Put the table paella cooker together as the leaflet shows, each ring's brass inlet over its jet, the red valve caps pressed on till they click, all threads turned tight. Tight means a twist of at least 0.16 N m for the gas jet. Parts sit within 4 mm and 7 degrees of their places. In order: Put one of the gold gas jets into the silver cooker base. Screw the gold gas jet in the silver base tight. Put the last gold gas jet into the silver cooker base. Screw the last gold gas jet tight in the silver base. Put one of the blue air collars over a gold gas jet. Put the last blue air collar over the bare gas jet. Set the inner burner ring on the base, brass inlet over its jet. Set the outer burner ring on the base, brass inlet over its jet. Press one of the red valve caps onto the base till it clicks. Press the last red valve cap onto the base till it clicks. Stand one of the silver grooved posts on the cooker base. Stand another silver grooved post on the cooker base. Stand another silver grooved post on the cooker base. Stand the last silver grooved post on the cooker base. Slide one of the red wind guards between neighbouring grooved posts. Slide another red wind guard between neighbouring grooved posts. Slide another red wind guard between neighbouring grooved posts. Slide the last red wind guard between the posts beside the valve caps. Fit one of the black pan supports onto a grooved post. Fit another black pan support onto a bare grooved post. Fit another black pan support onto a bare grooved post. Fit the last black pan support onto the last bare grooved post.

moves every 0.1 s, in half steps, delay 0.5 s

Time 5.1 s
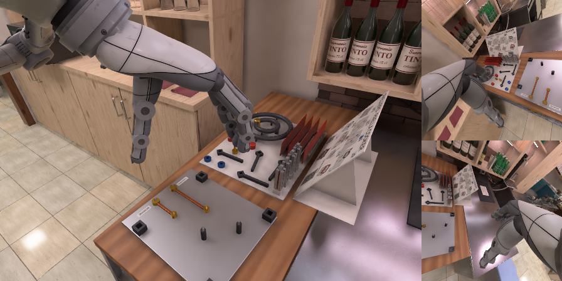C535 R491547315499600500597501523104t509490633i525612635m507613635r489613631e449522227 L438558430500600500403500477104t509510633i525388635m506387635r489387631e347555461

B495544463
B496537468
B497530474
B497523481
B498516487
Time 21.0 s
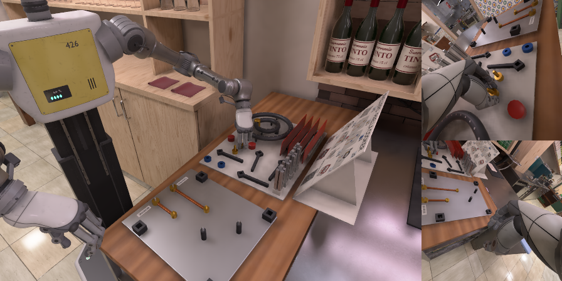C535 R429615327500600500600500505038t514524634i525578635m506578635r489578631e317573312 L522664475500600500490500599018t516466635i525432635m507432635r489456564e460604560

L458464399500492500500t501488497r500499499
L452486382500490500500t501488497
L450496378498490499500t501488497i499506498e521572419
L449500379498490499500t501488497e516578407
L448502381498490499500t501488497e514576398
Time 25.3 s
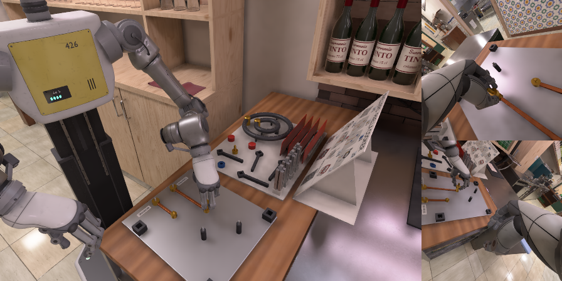C535 R429615327500600500600500505038t514524634i525578635m506578635r489578631e317573312 L488656388501600500464500593017t516466635i526433635m507432635r489454560e474633495

Lt500488497
L499502502501500502500t500488497
L499506502503500503500t500488497
L499508502503500503500t500488497
L499510502503500503500t501488496
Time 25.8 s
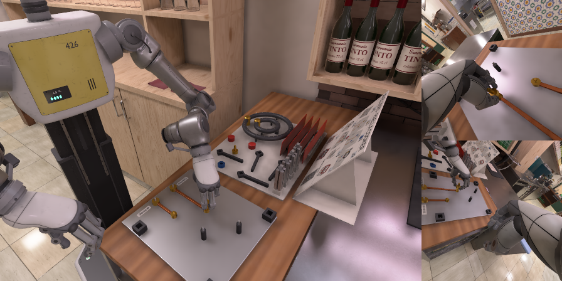C535 R429615327500600500600500505038t514524634i525578635m506578635r489578631e317573312 L488656388500600500465500593017t516466635i526433635m507432635r489454560e480629497

L499510502t501488496
L499508504t501488496
L499504504t501488497
Lt501488497
Lt501488497
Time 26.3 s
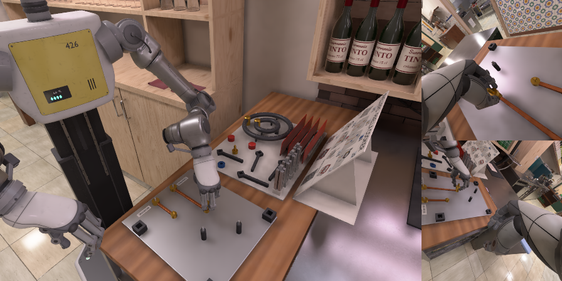C535 R429615327500600500600500505038t514524634i525578635m506578635r489578631e317573312 L488657388498600501465498593017t516466635i526433635m507432635r489454560e480629497

Lt501488497
Lt501488497
L499502502499532498500t501488497
L499502502495576495500t501488497
L501502502495604496500t501488496
L501502502498612501500t501488496
L502502501499614502500t501488496e589394459
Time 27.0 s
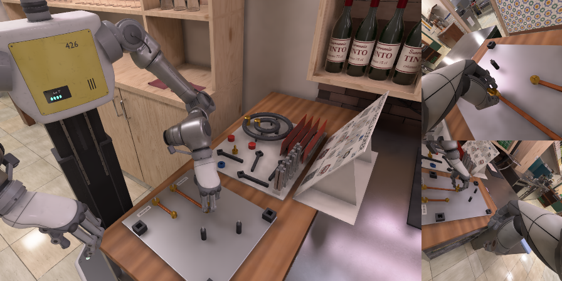C535 R429615327500600500600500505038t514524634i525578635m506578635r489578631e317573312 L488659388498600502465497593017t516465635i526433635m507432635r489454560e480629497

L502500501499614502500t501488497i498505499
L502500501499612502500t501488497m500504499e544440413
L500500500501614502500t501488497
L500498500501614502500t501489497i499507498
L498500499504616501500t501489497
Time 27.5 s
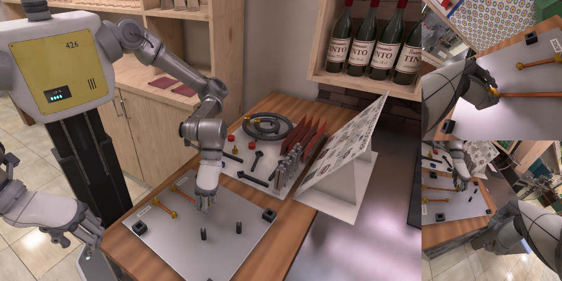C535 R429615327500600500600500505038t514524634i525578635m506578635r489578631e317573312 L489659389502600501526499596016t516465634i526433635m507433635r489454560e496612499

L498500499504614501500t501489497
L498498499502614501500t501489497
L498498499502614501500t501489497e483474391
L496498499502614499500t501489497e491444393
L498498499503582497500t501489497e496440418
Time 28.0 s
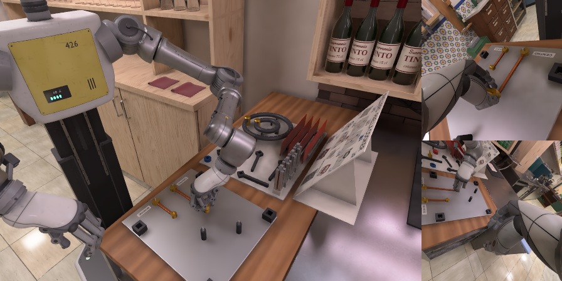C535 R429615327500600500600500505038t514524634i525578635m506578635r489578631e317573312 L489659388501600499595499531016t516465634i526432635m507433635r489454560e507597479

L499498502502540499500t501489497
Lt501489497
Lt501489497
Lt501490497i498506498
Lt500495499i499502499m500502499
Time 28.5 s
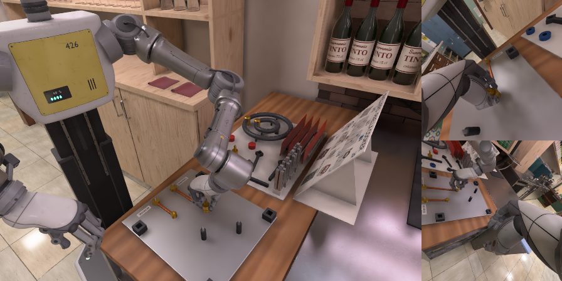C535 R429615327500600500600500505038t514524634i525578635m506578635r489578631e317573312 L489660388500600499578500437016t516465634i526433635m507433635r489454560e506589453

Lt500501500i501500500m500499500
Li501500500
Li500499500m500499500
Lt500501500m500499500
Lt500502500i499498500m500498500
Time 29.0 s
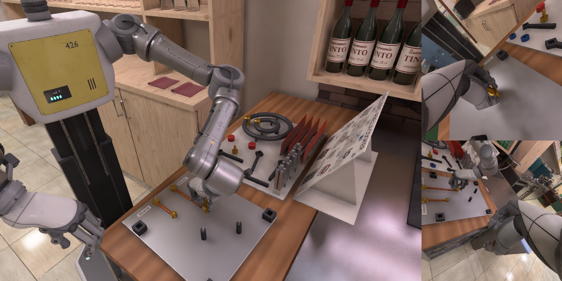C535 R429615327500600500600500505038t514524634i525578635m506578635r489578631e316573312 L489659388500600500565500424017t516465634i526432635m507433635r489454560e506585448

Lt499504500i500495500m500495500
Li500496500m500496500
Li500498500m500498500r500502504
Lr500503507
L499500502498470499500r500502508
L499500504498426499500r500501506
L501500504500398500500r500500504e522508571
L500498506499388502500
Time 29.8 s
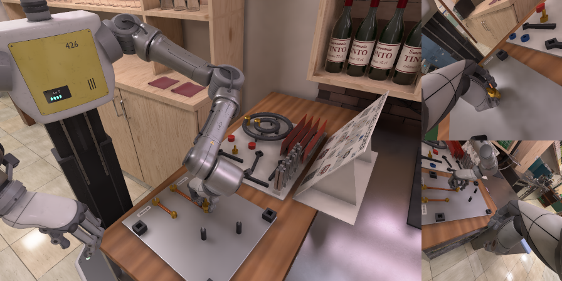C535 R429615327500600500600500505038t514524634i525578635m506578635r489578631e316573312 L489659388500600500565500424027t515470634i526427635m507427635r489454560e506585448

L501496504498388501500r500500502
L500498506498388501500
L499498504498388501500
L499500504498388501500
L499498504496388499500
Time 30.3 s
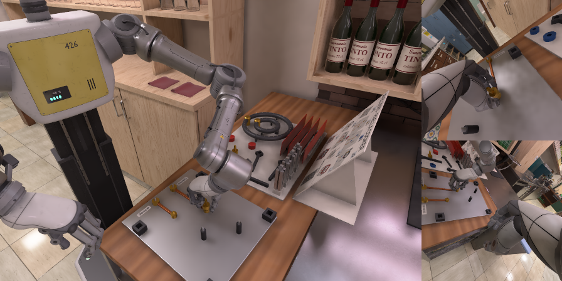C535 R429615327500600500600500505038t514524634i525578635m506578635r489578631e316573312 L489660388501600500590499457028t515471634i526427635m507427635r489457570e508586457

L496498505496388499500
L495498503496388501500
L494498500494388500500
L494498500494388498500
L496498501497388497500
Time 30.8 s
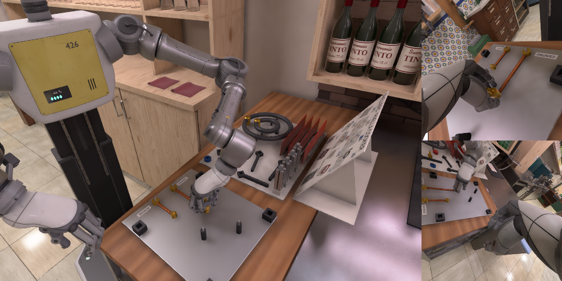C535 R429615327500600500600500505038t514524634i525578635m506578635r489578631e316573312 L489660388501600502586498552028t515471634i526427635m507427635r489457571e512589482

L496498499497388497500
L496500499499388498500
L496498501499418498500
L498498501499460496500
hold
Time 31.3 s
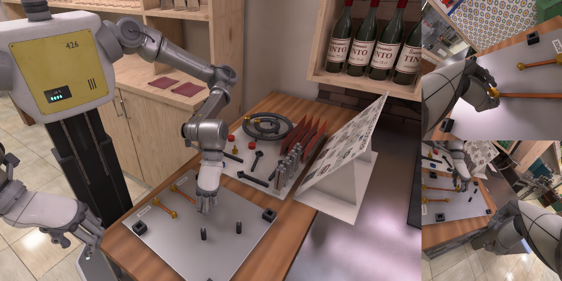C535 R429615327500600500600500505038t514524634i525578635m506578635r489578631e316573312 L489660388500600501505499600028t515471634i526427635m507427635r489457572e502605500

L501500502501500498500
hold
hold
L498498501t500499500m500501500
Lt501495500i499504500m500504500
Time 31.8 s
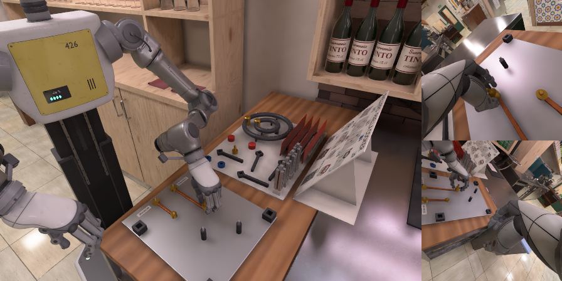C535 R429615327500600500600500505038t514524634i525578635m506578635r489578631e317573312 L488659388500600499435500576028t515471634i526427635m507427635r489457572e483627495

Lt501494500i499505500m500505500
Lt501495500i500505500m500505500
Lt500500499i500505500m500505500
Li500505500m500505500
Lt501495499i500501499m500501499
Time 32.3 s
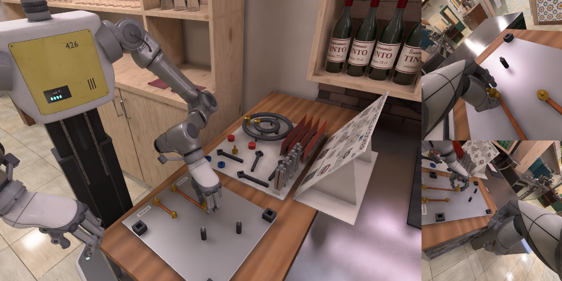C535 R429615327500600500600500505038t514524634i525578635m506578635r489578631e317573312 L488660388501600500435501576027t515470634i526427635m507427635r489457572e483627494

Lt501490498i499502499m500502498r500500498
Lt502485497i499503499m500503498r500500497
L499498504500532500500t501486497i499505499m500505498r500500497
L498498501502576501500t501488497r500500497
L499498502502606501500t501489497r500500497
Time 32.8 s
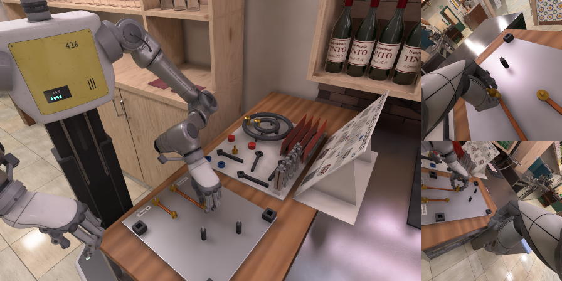C535 R429615327500600500600500505038t514524634i525578635m506578635r489578631e317573312 L489659388501600500435501576019t515469634i526434636m507434636r489457572e483627494

L499498502499616502500t501489497i499505498r500500497
L499496502499616504500t501489497r500500497
L499498502499616504500t501489497r500499497
L501498502501614504500t501489497r500499497e567386434
L502498501501614504500t501488497r500499497
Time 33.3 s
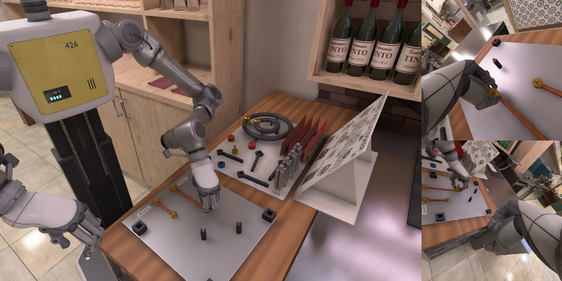C535 R429615327500600500600500505038t514524634i525578635m506578635r489578631e317573312 L488660388501600501463499593016t516465634i526433636m507433635r489457567e488622498

L500496500501614504500t501489497r500499498
L500496500499616504500t500489497
L498496499501616502500t500489497r500498499
L498496499502618501500t500489497
L496496499502618501500t500490497
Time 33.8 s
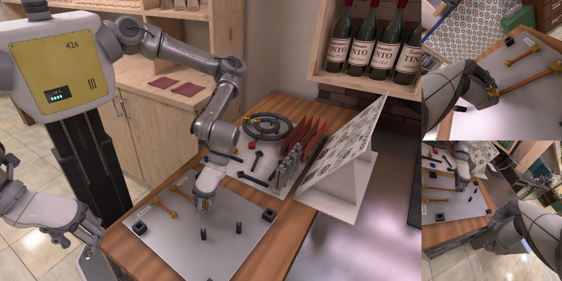C535 R429615327500600500600500505038t514524634i525578635m506578635r489578631e317573312 L489660388502600501559498580016t516465634i526433635m507433635r489456563e510591494

L496496499502618501500t500489497
L496496499502616499500t500489497e470486392
L496496499502616499500t500489497
L496496499502616499500t500489497e475464412
L496496501502616499500t500489497e480442415
